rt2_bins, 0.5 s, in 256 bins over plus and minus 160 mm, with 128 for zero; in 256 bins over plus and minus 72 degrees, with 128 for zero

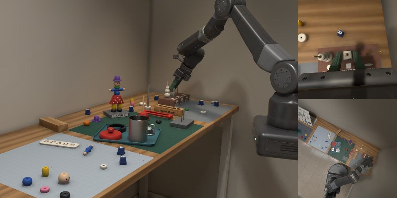R 565 -540 82, 49 -16 -86, -32 -95 0, 29. Base. Camera 310 1356 458, 19 -95 -23, -98 -21 4

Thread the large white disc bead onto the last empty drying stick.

0 140 153 183 128 128 133 135 128 128 128
